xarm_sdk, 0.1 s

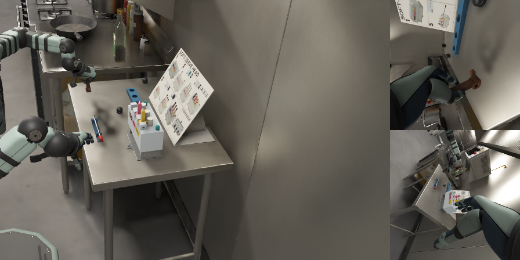R 343 -381 1133, 33 16 -93, 31 91 27, 81, tips 13 -10 103, 18 89 104, 3 90 105, -11 90 102. L 488 435 939, -5 57 -82, -100 -10 -1, 4, tips 13 -28 104, 13 -51 106, 5 -38 53, -8 -36 47. Base. Camera 212 -1439 1954, 35 75 -56, 93 -36 10
right.set_servo_cartesian([343.5, -381.4, 1133.2, 164.1, 14.8, 157.3])
right.set_gripper_position(850)
right.move_thumb(12.5, -10.4, 103.3)
right.move_index(17.7, 89.0, 104.3)
right.move_middle(3.3, 89.7, 105.3)
right.move_ring(-10.5, 89.9, 102.2)
left.set_servo_cartesian([488.3, 435.2, 938.9, -179.6, 34.8, -84.3])
left.set_gripper_position(42)
left.move_thumb(13.3, -28.1, 104.5)
left.move_index(13.5, -51.5, 105.5)
left.move_middle(5.3, -37.7, 52.7)
left.move_ring(-8.3, -35.7, 47.1)
base.move(0.0, 0.0, 0.0)

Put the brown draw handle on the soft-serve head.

right.set_servo_cartesian([343.7, -381.6, 1133.1, 164.1, 14.8, 157.3])
right.move_thumb(12.5, -10.3, 103.3)
right.move_index(17.8, 89.0, 104.3)
right.move_ring(-10.6, 89.9, 102.2)
left.set_servo_cartesian([490.1, 428.7, 937.8, -179.8, 38.4, -84.4])
left.set_gripper_position(0)
left.move_thumb(14.4, -40.8, 100.6)
left.move_index(14.8, -40.1, 101.7)
left.move_middle(5.3, -37.7, 52.6)
left.move_ring(-8.2, -35.8, 47.0)
base.move(-0.1, -0.2, 0.0)
